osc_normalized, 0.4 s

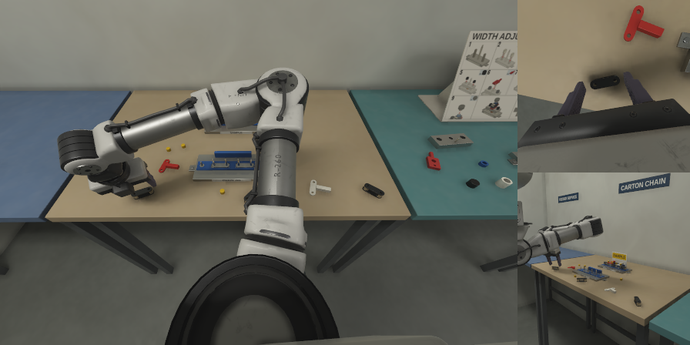R 587 311 40, 33 11 -94, 34 -94 0, 68. Camera 246 -5 508, 62 -4 -78, -6 -100 0

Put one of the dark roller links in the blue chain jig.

[-0.002, -0.006, -0.133, 0.000, -0.001, 0.016, -0.24]
